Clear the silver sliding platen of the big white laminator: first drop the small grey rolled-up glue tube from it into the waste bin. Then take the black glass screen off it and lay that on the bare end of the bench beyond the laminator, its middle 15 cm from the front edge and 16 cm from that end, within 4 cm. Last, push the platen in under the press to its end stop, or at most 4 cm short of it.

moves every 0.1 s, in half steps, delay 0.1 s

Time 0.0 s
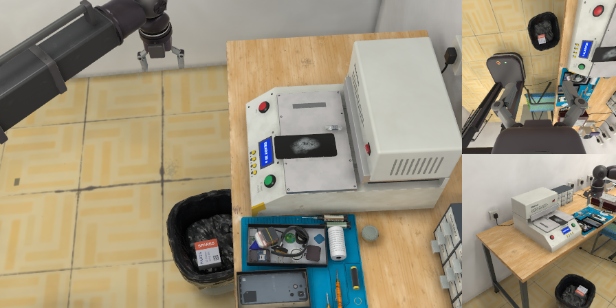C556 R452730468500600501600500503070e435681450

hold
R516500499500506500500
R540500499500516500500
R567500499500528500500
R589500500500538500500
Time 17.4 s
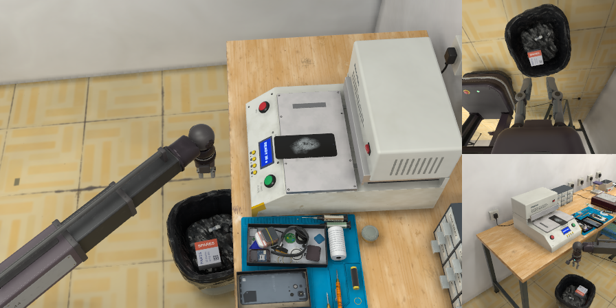C556 R466856475500600499600500503024e449807458

R500444500e500458500
R500446500e499458499
R500454500e499458499
R500466500e499466499
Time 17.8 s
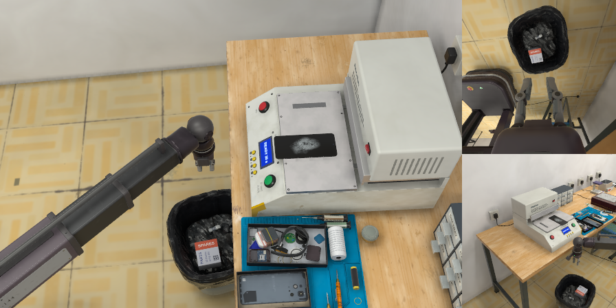C556 R466847475500600499600500503024e449797458

hold
hold
R503500497500500492500
R507498493502500482497
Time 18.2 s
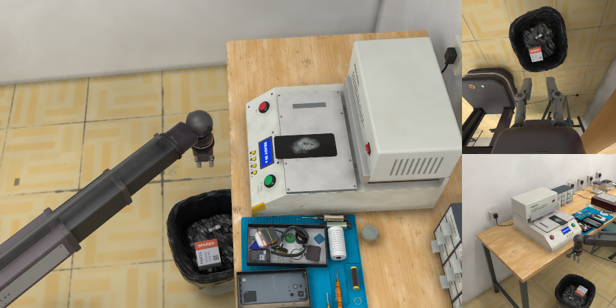C556 R466844475501600499600499503024e448795457

R511496488501500475500
R513494485500500467500
R515488484500500465500
R515484484502500463497
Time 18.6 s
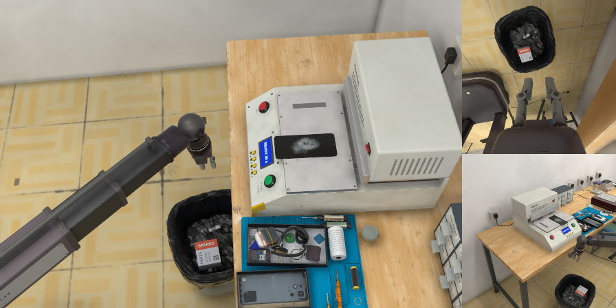C556 R469842472525597501597475503021e440795453

R513480485502500463500
R513476485500500465500
R515472484500500465500
R515468484500500465497
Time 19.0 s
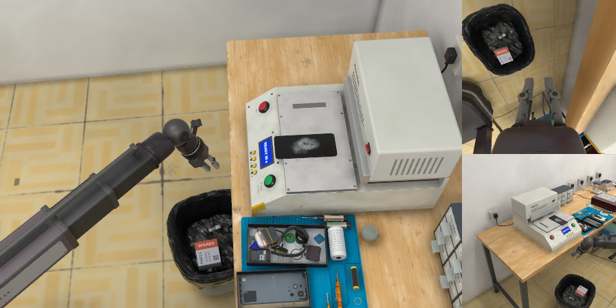C556 R472837468550586502586450502018e431795449

R516466482500500465500
R521462484500500465500
R523458484500500465500
R526456484500500465500
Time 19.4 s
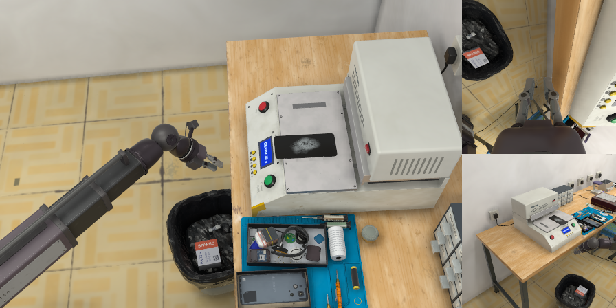C556 R476830465569572502572431502015e425795445

R529452484500500465500
R532450485500500465500
R535448485500500465500
R536446483502500463500
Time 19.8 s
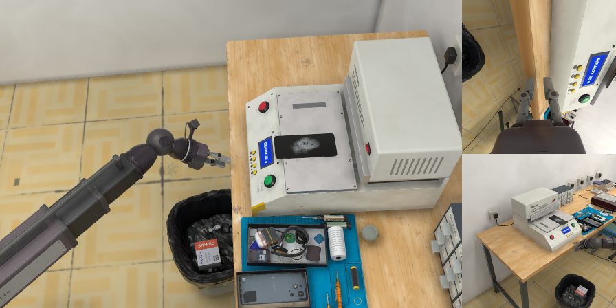C556 R483820462586551503551414501015e424795442

R536444483502500463500
R539442484500502465500
R545440484500502465500
R550440484500500465500
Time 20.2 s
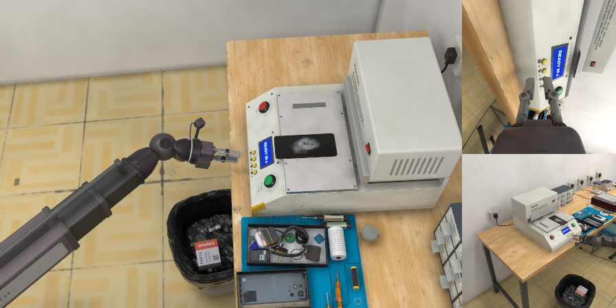C556 R491808458596526503526404500015e428795439

R566442484500500465500
R579446486502500469500
R567464491501500477500
R547480495
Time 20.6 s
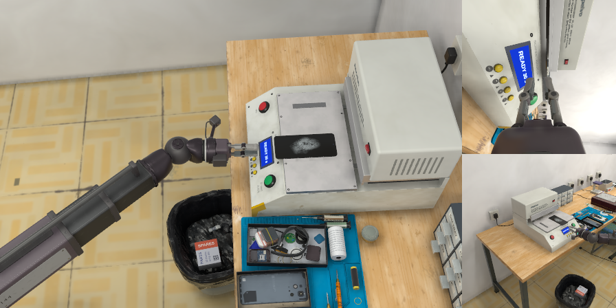C556 R507796455600502504502400500015e440795437

R524492497500502494500
hold
R500498500500500500500
R500498500
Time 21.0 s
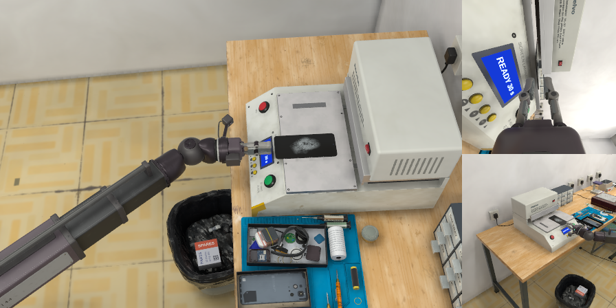C556 R510795455600500503500400499015e443795437

hold
hold
R511500503
R521500505
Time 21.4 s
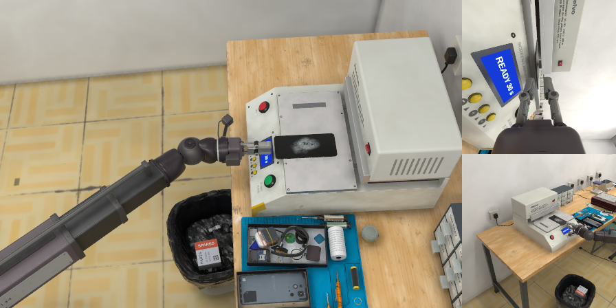C556 R511795455600500503500400500015e444795437

R525500504
R521500502
R511500501
hold
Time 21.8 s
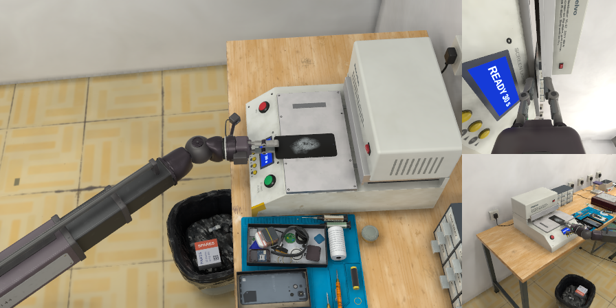C556 R515795456600500503500400500015e448795438

R501500499499500499485
hold
R500500500
hold
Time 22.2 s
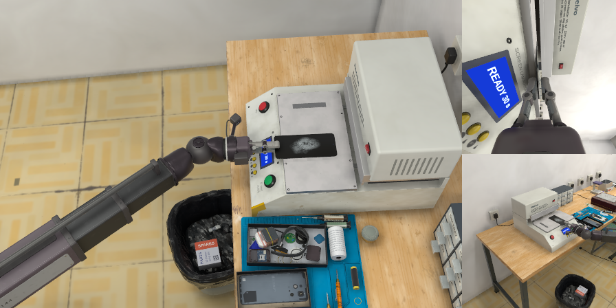C556 R516795456600499503499400500002e448795438

hold
hold
R500498500
R497488500500500494500
R494480500501500489500
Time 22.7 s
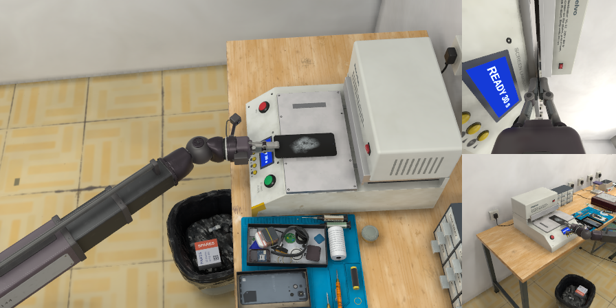C556 R515794456600498503498400500002e448795438

R496484501500500492500
R499492501
hold
hold
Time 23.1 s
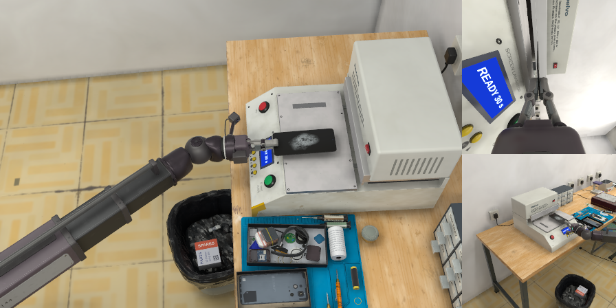C556 R515792456600494503494400500002e447795438

R489500524
R478500550
R468498575
R462498589
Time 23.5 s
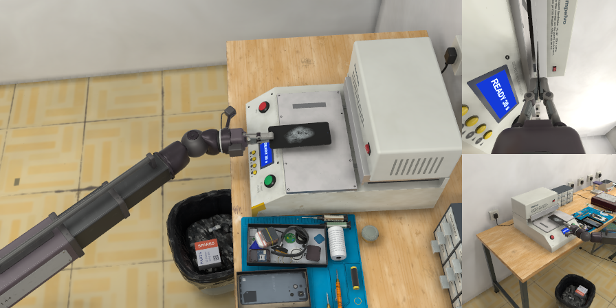C556 R509792468600494503494400500002e444795447

R457498598
R455500600
R457500598
R457498598
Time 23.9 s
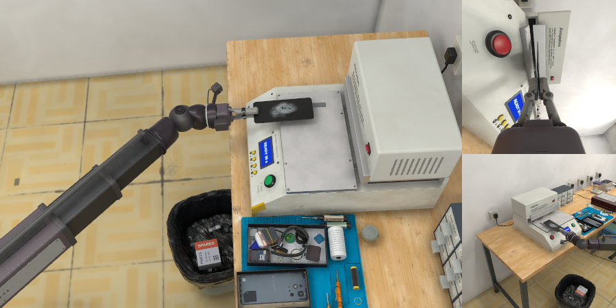C556 R499792490600494503494400500002e436795467

R458498600
R458500600
R458500600
R460500598500500503500
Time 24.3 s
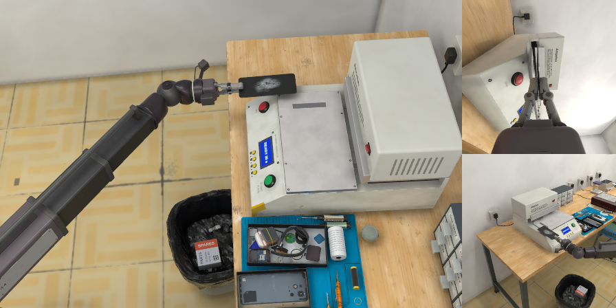C556 R491792509600494503494400500002e428795487

R462504599
R464506600500500503500
R468510602500500506500
R471508599500500506500
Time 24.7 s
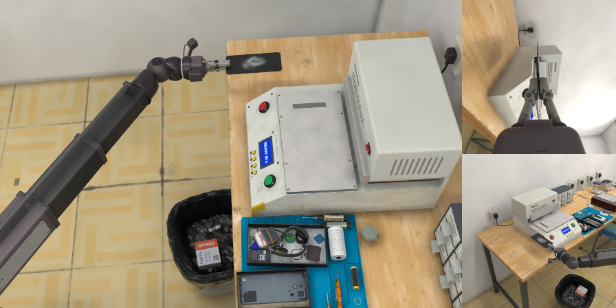C556 R481794534600498502498400500002e422795508

R478508577500500506500
R485506552
R493502525
hold
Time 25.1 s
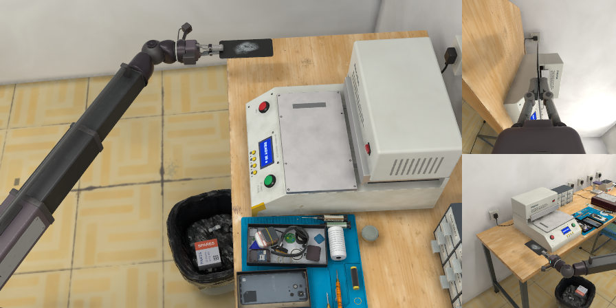C556 R479795544600500502500400500002e419795520

R500500500500498500500
hold
hold
hold
R500506500e500506500
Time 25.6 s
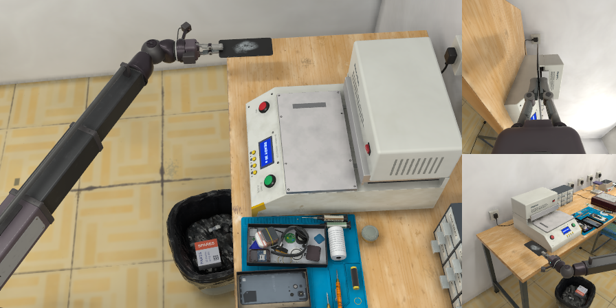C556 R479795544600500503500400500002e419795520

R500520500e499520501
R500536500e499534501
R500546500e499542501
R500556500e499544501
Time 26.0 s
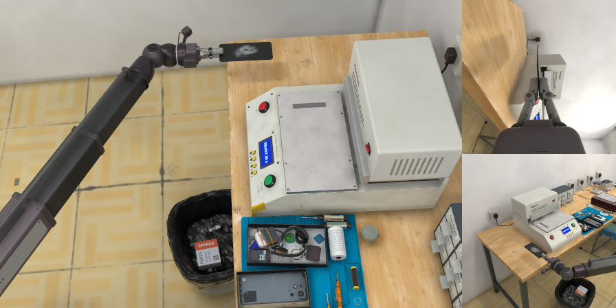C556 R478802544600500503500400500002e419802520

R500556500e499544501
R500552500e500542500
R500550500e500542500
R500548500e499542501
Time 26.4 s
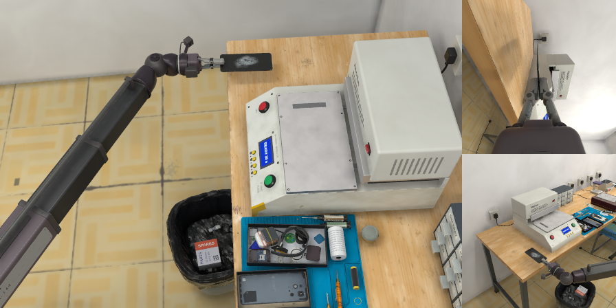C556 R478814544600502503502400500002e419812520

R500548500e499542501
R500548500e499542501
R500544500e499542501
R500534500e499540501
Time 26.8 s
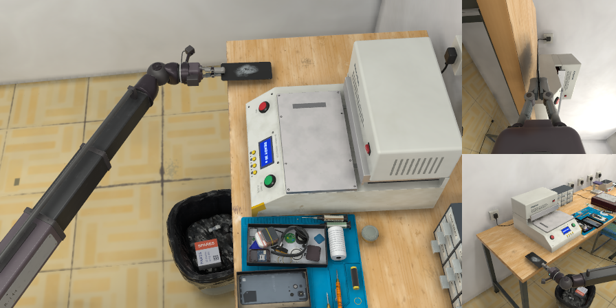C556 R478824544600501503501400500002e419822520

R500518500
hold
hold
hold
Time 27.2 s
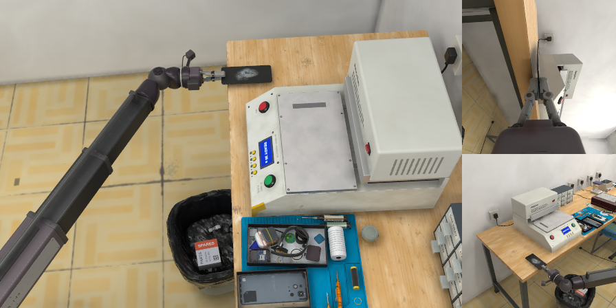C556 R479825544600500503500400500002e419825520

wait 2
R500502500
R500504500
R500504500
R500506500
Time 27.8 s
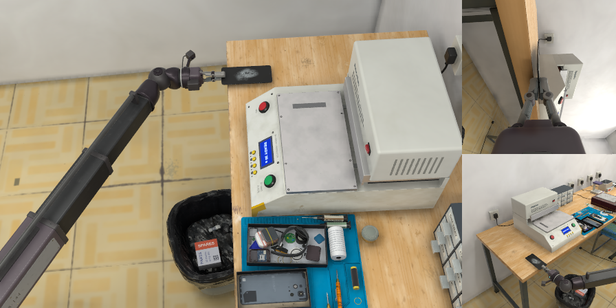C556 R479826544600500503500400500002e419826520

R500508500
R500508500
R500506500
R500506500
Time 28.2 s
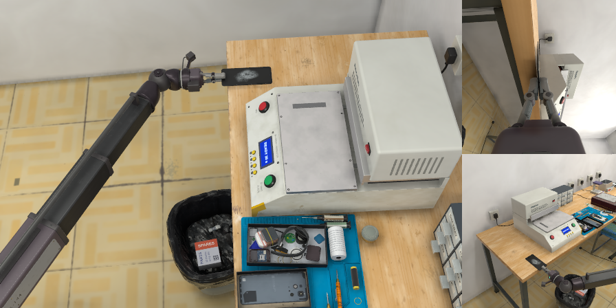C556 R479827544600500503500400500002e419827520

R500506500
R500500500
hold
hold
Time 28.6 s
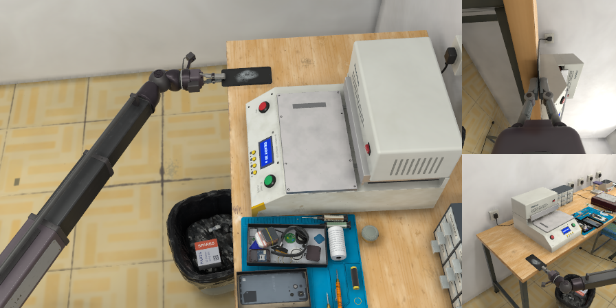C556 R479827544600500503500400500002e419828520

hold
hold
R500500500500500500510
R500500500500500500508
hold
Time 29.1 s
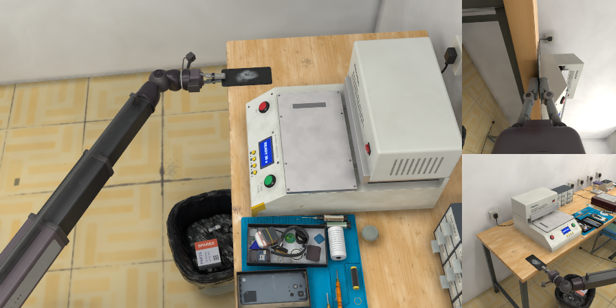C556 R479828544600500503500400500015e419828520

hold
R497500500
R480500499
R466500498
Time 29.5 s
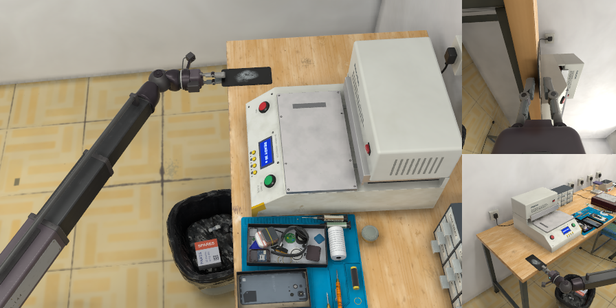C556 R477828544600500503500400500014e417828520

R475498499
hold
R500500500
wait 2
R500492500e500492500
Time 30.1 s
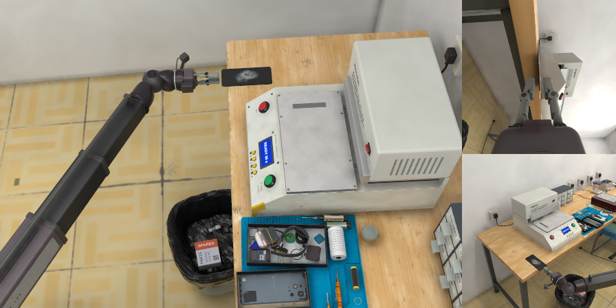C556 R473827544600500503500400500014e414828520

R500478500e500478500
R500462500e500464500
R500450500e500458500
R500442500e500456500
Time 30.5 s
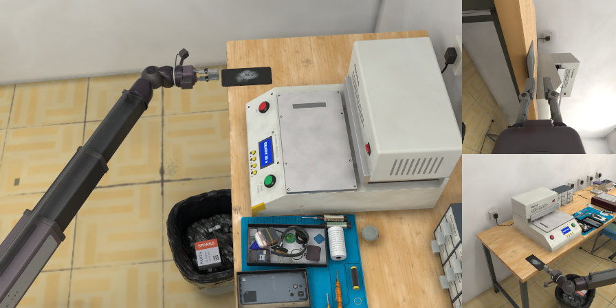C556 R473820544600499503499400500014e414820520

R500446500e500456500
R500450500e500458500
R500452500e500458500
R500450500e500458500
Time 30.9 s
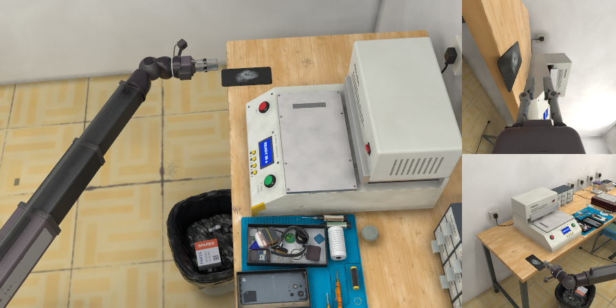C556 R473808544600498503498400500014e414810520

R500452500e500458500
R500458500e500458500
R500468500e500462500
hold
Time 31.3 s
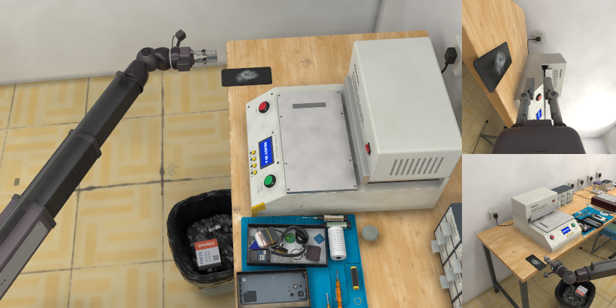C556 R473800544600500503500400500014e414801520

hold
hold
hold
hold
R510510502501500507497
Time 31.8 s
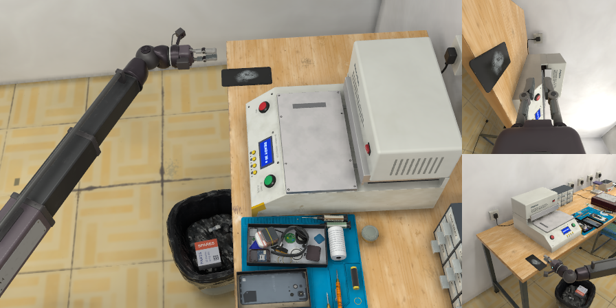C556 R474801544600501503501400500014e414801520

R520524501499500514495
R531536502499500523500
R537546502499500528500
R538550503500500530500
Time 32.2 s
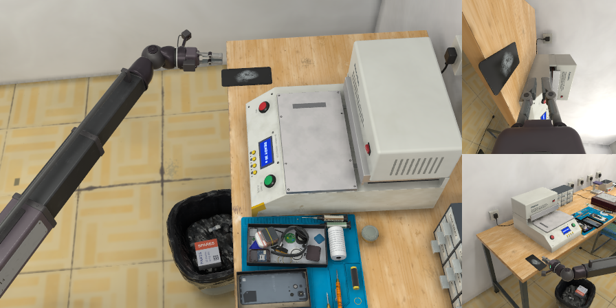C556 R480808544599515503515401501008e421801520

R537550505500500530500
R538548503498500531500
R538546503500500530492
R528536501500500524500
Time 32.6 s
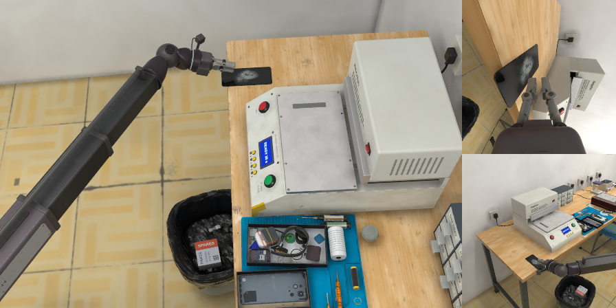C556 R488819545593537503537407501008e431801522

R520524501499500517500
R508512500
R501504501
hold
